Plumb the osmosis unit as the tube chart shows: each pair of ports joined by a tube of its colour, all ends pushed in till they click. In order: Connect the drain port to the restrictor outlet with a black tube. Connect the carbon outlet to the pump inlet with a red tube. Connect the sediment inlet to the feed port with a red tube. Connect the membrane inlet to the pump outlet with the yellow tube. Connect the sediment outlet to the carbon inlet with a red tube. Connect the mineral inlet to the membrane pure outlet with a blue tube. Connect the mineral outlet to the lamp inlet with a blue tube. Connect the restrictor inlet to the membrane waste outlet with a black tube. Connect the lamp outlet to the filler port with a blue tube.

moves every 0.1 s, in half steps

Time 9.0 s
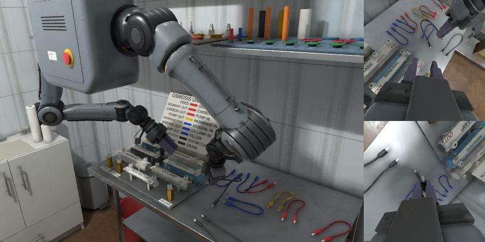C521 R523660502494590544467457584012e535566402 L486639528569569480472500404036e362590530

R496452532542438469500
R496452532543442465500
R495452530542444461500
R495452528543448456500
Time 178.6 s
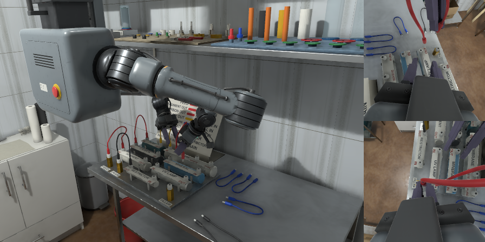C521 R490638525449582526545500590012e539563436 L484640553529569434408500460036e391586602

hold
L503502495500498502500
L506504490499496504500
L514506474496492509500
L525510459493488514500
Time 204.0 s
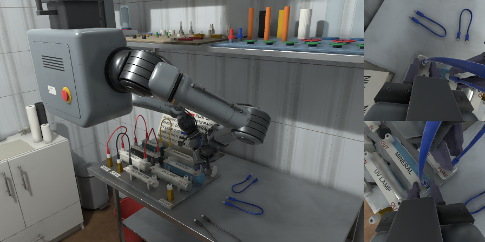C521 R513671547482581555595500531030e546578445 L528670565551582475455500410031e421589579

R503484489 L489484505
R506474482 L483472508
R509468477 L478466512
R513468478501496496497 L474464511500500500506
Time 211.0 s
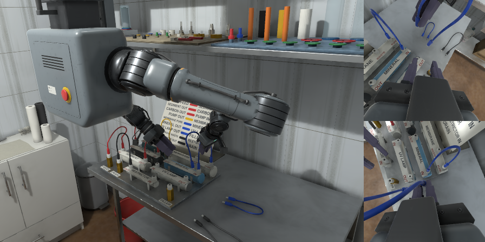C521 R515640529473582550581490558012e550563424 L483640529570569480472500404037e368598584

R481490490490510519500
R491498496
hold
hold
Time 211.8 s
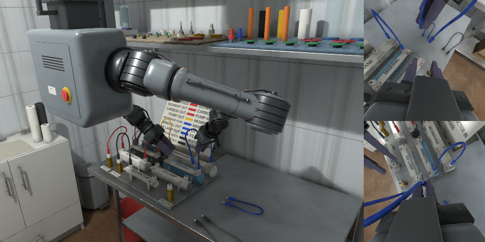C521 R512638527469582548583500555012e550562424 L483640530570569480472500404037e368598584

hold
hold
hold
hold
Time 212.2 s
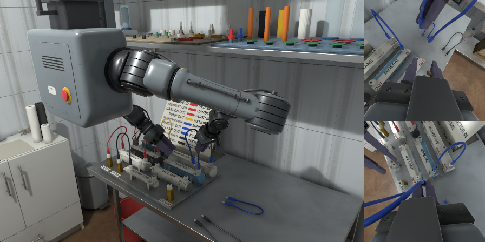C521 R512638527469582548583500555012e550562424 L483640529570569480472500404037e368598584

L506502499502498500500
L513502493504496501500
L531506482508488500500e533522482
L547508472512482497500
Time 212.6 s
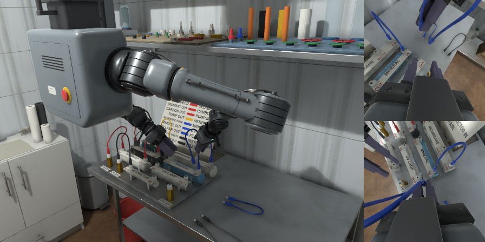C521 R512638528469582548583500555012e550562424 L487641528570570485476503403037e372601582

L559512465514478497500
L563516464516474498500e585530462
L555520472514480499500e589512478
L546520485510486500500e573500486
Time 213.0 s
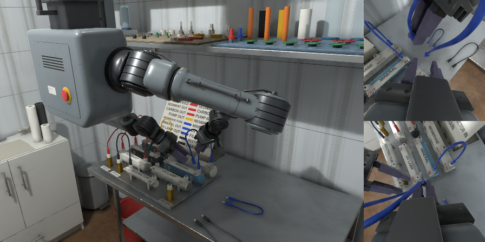C521 R512638527469582548583500555012e550562424 L500644520572569504492514401037e388607574

L532518496
R500500500 L520516499502498500464
L510512500
hold
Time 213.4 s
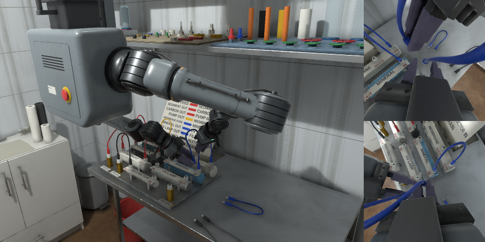C521 R512638527469582548583500555012e550562424 L505648520572569508496516401037e394607572

L502500500
hold
hold
hold
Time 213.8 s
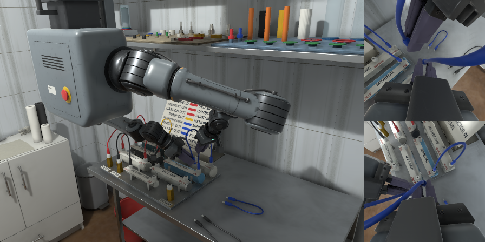C521 R512638527469582548583500555012e550562424 L505648520572569508496516401012e394607572

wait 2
R496502507 L495502505498498500500
R488504517 L485504516496494501500
R473512542502500501500 L465506535495486505500
R457522566505500503500 L446508555492478508500
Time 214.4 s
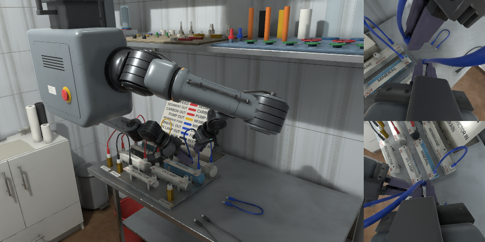C521 R509640532468581549583500555012e550564429 L501649524570570510501514401012e390607573

R443528586505500503500 L431510571490472509500
R437530596505500503500 L421512579488468509500e422490519
R436530600505500503500 L419510582488466509500
R436530598505502503500e471542598 L420510584490464509500
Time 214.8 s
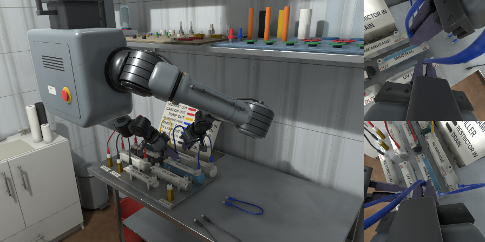C521 R496646552466579551583500556012e547576449 L485651540562576519523506403012e373606576

R435530596505502503500e464536595 L419512580489464507500
R439530595507500502500e459536591 L421512579491464506500
R444526588507500502500 L428510574493468506500
R452522574 L439508562495474505500
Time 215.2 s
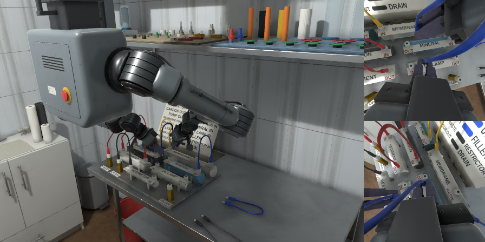C521 R482653573464576554583500555012e538583469 L467653557552581529548501412012e355602575

R469516549502500501500 L461506541497482503500
R485508524 L481502521498490500500
R498502507 L496500507
hold
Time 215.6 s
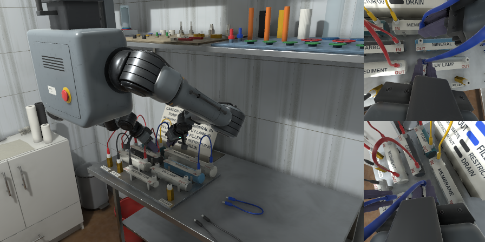C521 R478655580464575555583500555012e534586475 L461654563548582532555500417012e349601574

R500500500 L500500500
hold
hold
R500492500e500490500 L500492498e503488505
R500478500e500476500 L500478500e503474505
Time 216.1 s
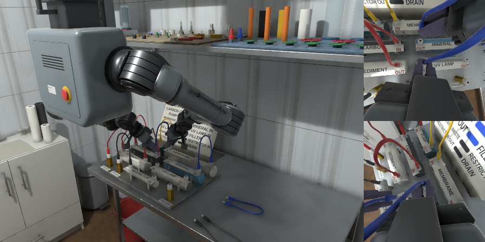C521 R478654580464575555583500555012e534585475 L461653563548582532555500417012e349600574

R500462500e502462500 L500464502e502464500
R500452500e502456500 L500454500e499462496
R500452500e502456500 L500450498e499462496
R500458500e502460500 L500456500e501462498
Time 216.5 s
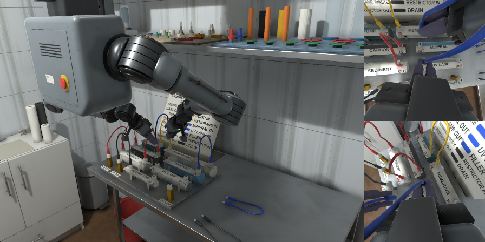C521 R478643580464575555583500555012e534576475 L461643563548582532555500417012e349592574

R500462500e500462498 L500462502e502462500
R500460500e500462498 L500460502e502462500
R500462500e500460500 L500460500e502462500
R500464500e500460500 L500462500e502462501
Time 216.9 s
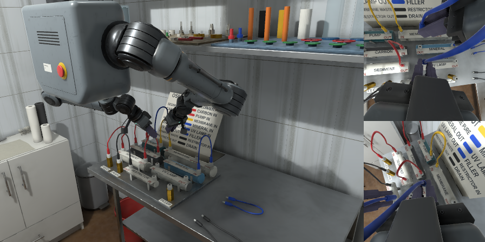C521 R478635580464575555583500555012e534567475 L461634563548582532555500417012e349583574

R500464500e500462500 L500464500e502462501
R500464500e500464498 L500464502e502462500
R500470500e498464499 L500472500e504460501
R500484500e496476499 L500484500e505470503
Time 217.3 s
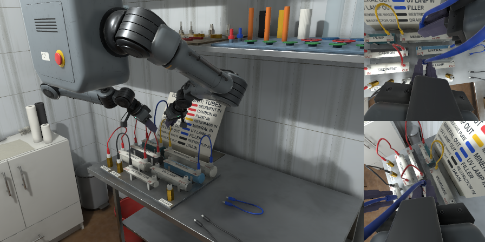C521 R478628580464575555583500555012e534559475 L461627563548582532555500417012e349575574

R500496500
hold
hold
hold
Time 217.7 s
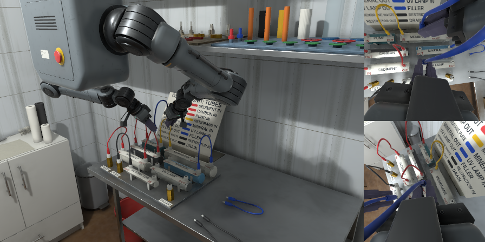C521 R478628580464575555583500555012e533558475 L461627563548582532555500417012e349573574

R500506500 L500506500
R500518500 L500516500
R500540500 L500538500
R500562500 L500562500
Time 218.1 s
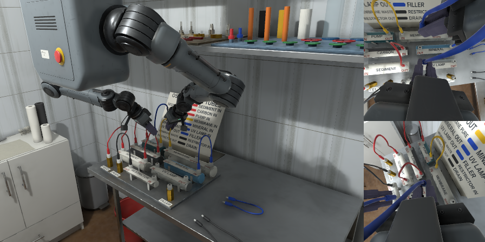C521 R478634580464575555583500555012e532560475 L461633563548582532555500417012e350573574

R498578499 L500578500
R500584500 L500586498e518516491
R500588500 L500588498e522518488
R502588500 L500586500e520520483
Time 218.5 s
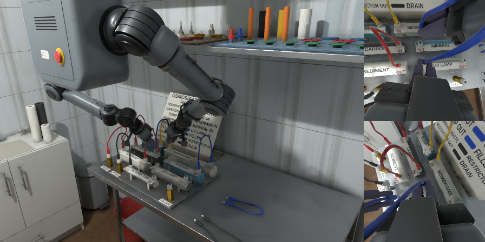C521 R478653580463575555583500555012e525567477 L462652563548582532555500417012e354577573

R502580500 L498580500e518520479
R500568498 L498568500e518518481
R500544500 L500544498e514512488
R500522500 L500522498
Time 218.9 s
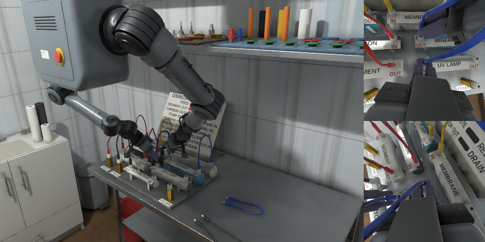C521 R478666580464575555583500555012e517571480 L461665563548582532555500417012e358580569

R502508501 L500508500
R500502500
hold
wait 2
R500502500 L498502500
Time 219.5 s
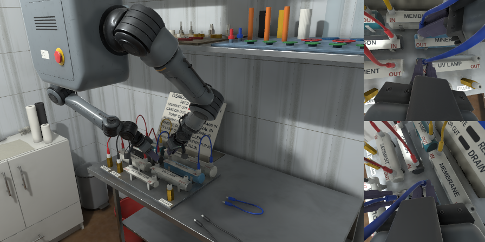C521 R478666580464575555583500555012e516572481 L461666563548582532555500417012e358580569

R500510500 L498508500
R498518499498502500500 L498516500500500502500
R498526499 L500524500
R501532498 L500530498
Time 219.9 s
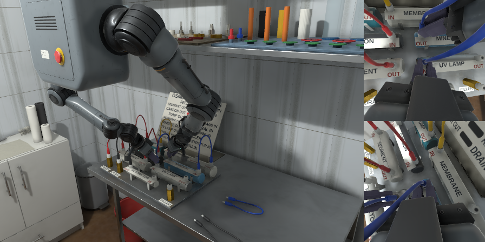C521 R478670580464575555584500555012e514573482 L461669563548582532555500417012e359581568

R500540492498500499500 L493536498499500502500
R499544486495500497500 L488540495497500505500
R498546482493500496500 L484544494
R499502496500500500500 L497500497500500500500
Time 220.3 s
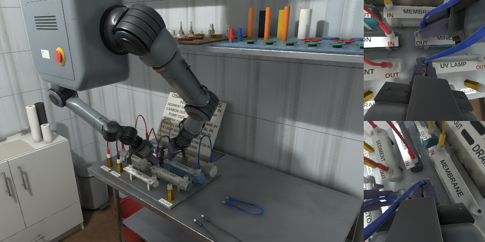C521 R478672580463574556584500555012e512574482 L461671563549581533556500417012e359582566

L499490496
hold
hold
hold
R499500496 L499488496500500500500
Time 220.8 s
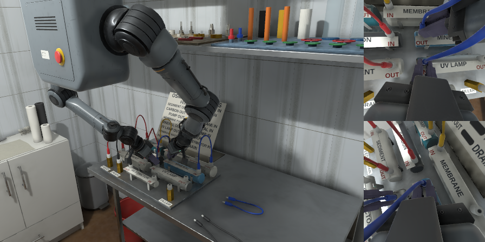C521 R478672580463574556584500555012e513574482 L461671563549581532556500417012e359582566

R499498496498500499500 L497486497499500502500
R497496497496500499500 L497484497499502502500
R497494497
L497482497
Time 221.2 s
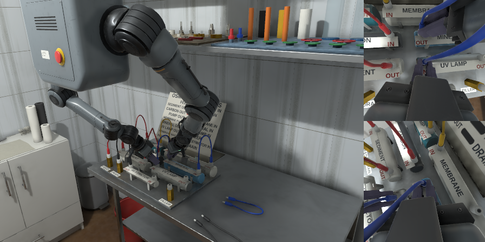C521 R478672580464576555584500554012e513574482 L461671563547582531555500416012e359582567

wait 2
R499496496500498500518 L497484495500500500518
R499498496 L497486495
hold
R499498496498500500500
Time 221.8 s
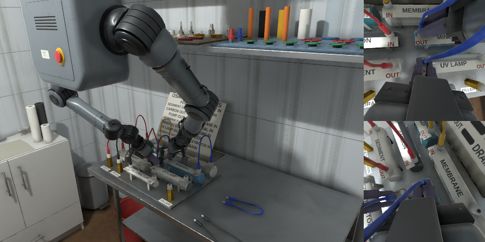C521 R478672580464576555584500555015e512573482 L462670563547582531555500416021e359582567

hold
hold
hold
hold
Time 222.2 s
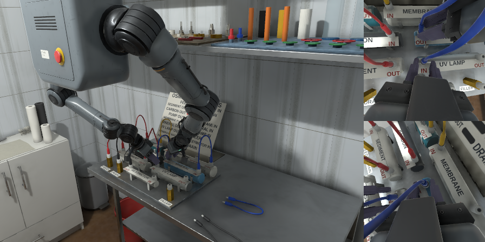C521 R478672580464576554584501555030e513573482 L461669563547582531555500416030e358582567

R500496498 L498498500
R503492495 L495492497
R509482487 L490482492
R512472481 L483472488
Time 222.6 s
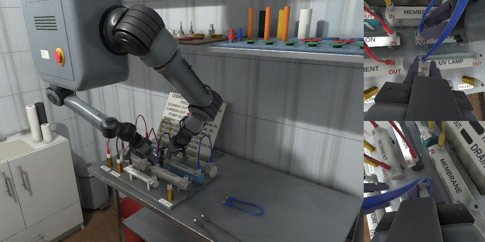C521 R479669578464576554584501555030e515573480 L459666562547582531555500416030e357581567

R517466477 L478464487
R513460478502498500497 L478458485500500500506e479482514
R510446481507490494500 L478448485500502500500e478476518
R508432484511478487500 L479436482500508502500
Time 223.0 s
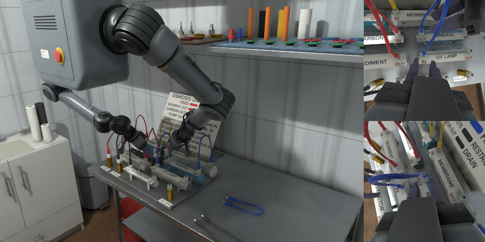C521 R482658573464575555581496559030e524569473 L454656558548582530553500415030e352577570

R510416475519462477500 L486428479498524507500
R512408464527452469500 L498422474494536510500
R515412459529450468500e564438459 L504424476494542510500
R513422460526454471500e555440464 L506432476496542507500
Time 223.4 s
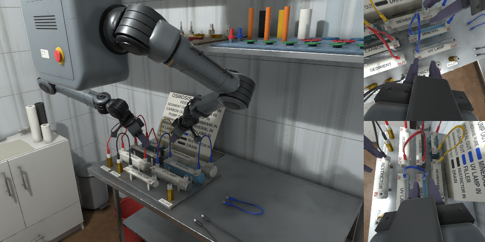C521 R484639565462573556552467579027e538558465 L454639553548586515529500404034e346569576

R515428459527454469500e546444462 L509440479496544507500e522480538
R515436451531448466500 L516448482494550508500e546484542
R518450448534444463500 L525462485493556506500e555490538
R518472446535444460500 L534482487491556504500
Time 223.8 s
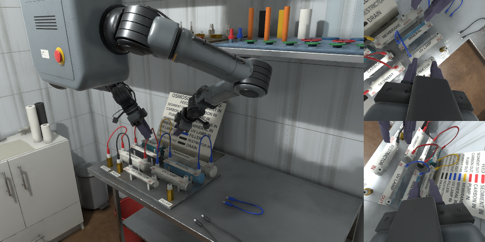C521 R488626554459570558507439579027e547546455 L458629549547588493491497400036e353566584

R517490444537444460500 L541494490490556500500
R520498446537446460500 L546498493491558496500
R518506446537446458500 L546498493490556492500
R516518449539446457500 L546498493489554490500
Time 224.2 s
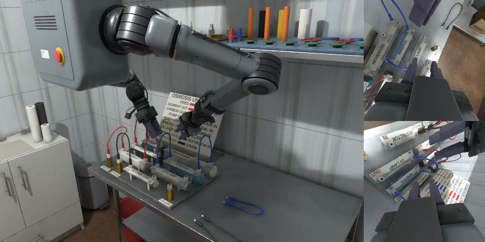C521 R492627543456567560457426551027e550541444 L468629547542585467450491414036e365566588

R518536446541446457500 L546498493491554488500
R519560444541448457500 L546496493490554484500
R518578446541448457500e493516489 L544496493487552483500
R516588447541450457500 L544496495487548481500
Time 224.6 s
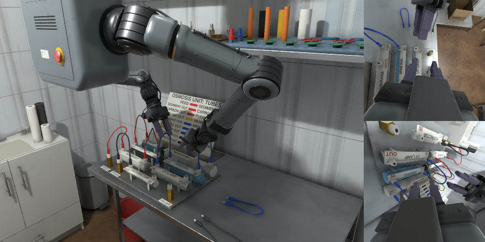C521 R496641531453563562422437505027e550542438 L477628546534576445419493441036e380565590

R518588446541450457500 L544496495489544480500e570482509
R517590442540450455500 L544498495492532483500e567480506
R518588448542452454500 L543498500495520489500
R515588453543454456500e470554503 L537500499497510495500
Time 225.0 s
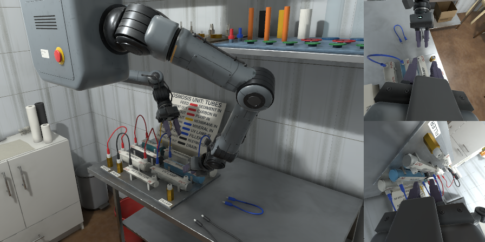C521 R500660519450559563414472458027e546550439 L487628545528569434408500460036e395562591

R511586462539458459500e465560509 L529500501
R505580478531468468500 L517500502
R502566491519480479500 L508500500
R500542498508490490500
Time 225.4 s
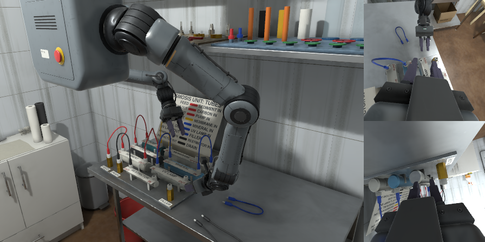C521 R501676514448557564422499438027e538562443 L490628545528569434408500461036e399562590

R502520500
hold
hold
hold
hold
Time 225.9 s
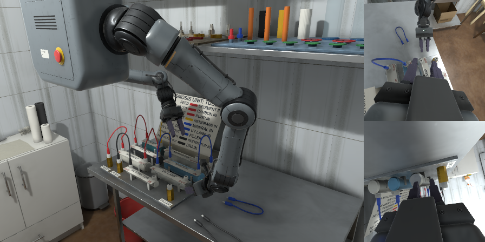C521 R501678515448557564422500437027e536564444 L491628545528569434408500461036e399562590

B499498500
R500500500502500500500 B496489500
B492476500
L503500495 B488463500
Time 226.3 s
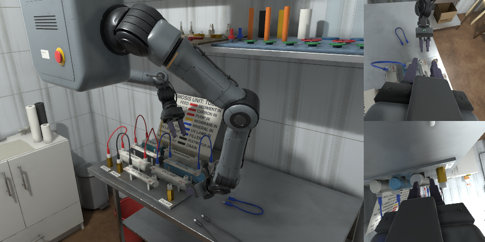C521 R503678511448556565422501437027e539565439 L493628541528569434408500460036e402562586

B485453500
B483446500
B483444500
B483446500
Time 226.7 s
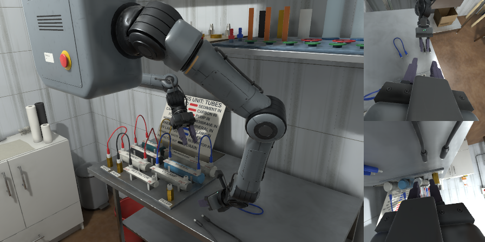C521 R515678489448556565422501437027e551565419 L505628520528569434408500461036e414562565

B485453500
B488462500
B492473500
B496487500
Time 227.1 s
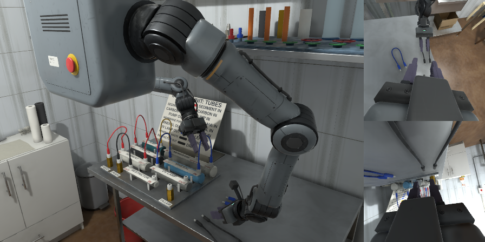C521 R525678473448556564422501437027e560565403 L515628504528569434408500461036e423562549

hold
hold
hold
hold
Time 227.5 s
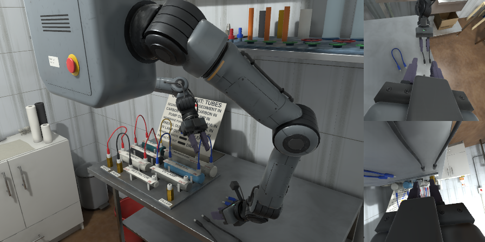C521 R525678473448556565422501437027e560565403 L515628504528569434408500460036e423562549

hold
hold
R497504505
R490510511
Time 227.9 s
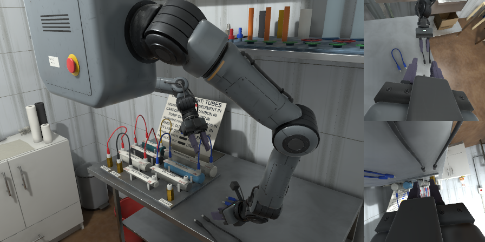C521 R525678474448556565422501437027e560565403 L515628504528569434408500461036e423562549

R478524526
R468536539502502501500
R464544544
R465544540
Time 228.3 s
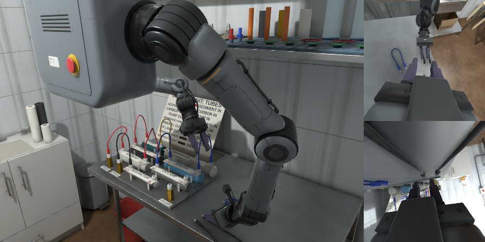C521 R518686482448555566422501438027e552573409 L515628504528569434408500461036e424562549

R477534531
R488524517500502500473
R496514507
R497508503500500500500
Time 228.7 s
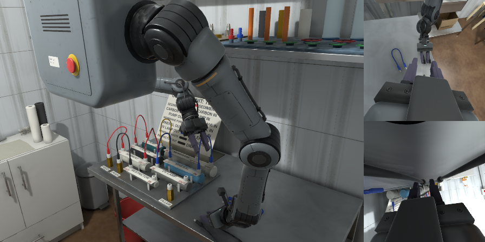C521 R515691485449555566421500438020e544579413 L515628504528569434408500461036e424562549

hold
hold
hold
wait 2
R500494500 L500510500
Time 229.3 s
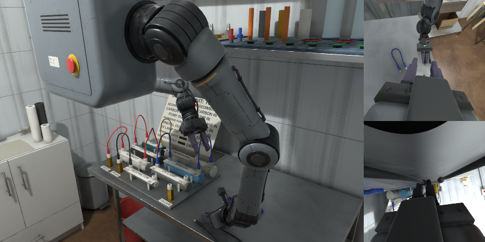C521 R515691486449555566421501438012e543579413 L515628504528569434408500461036e423562549

R500484500 L500526500
R502464500 L500560500
R501440498497502503500 L498592500
R503414497488508509500 L498608499
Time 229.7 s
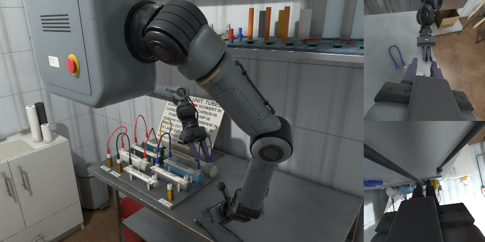C521 R515683486449555566421500439012e552572411 L514640504528569433408500461036e426565545

R503396495476518518500 L498606500
R504390493464528528500 L499576502
R504392491453536534500 L499542502
R504398491448542538500 L500516502
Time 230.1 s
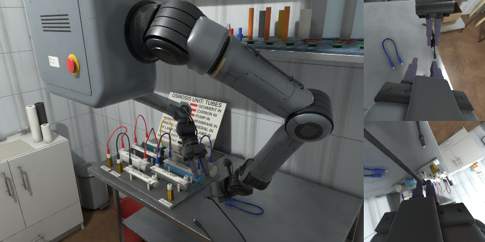C521 R516660484451563560413471461012e568554401 L514657504528569433408500461036e433568539

R504402493447546536500e535432465 L500504502
R506406490449548533500e528436470
R506406490448550531500
R506406490448552531500 L500500500
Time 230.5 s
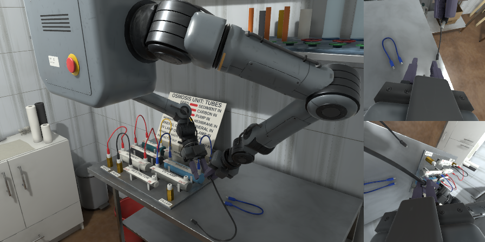C521 R518639482455573551419442510012e574540394 L514658504528569434408500461036e433568538

R506406490449554529500
R508406490451556527500
R508406490450558523500
R506406490452558522500e513448509
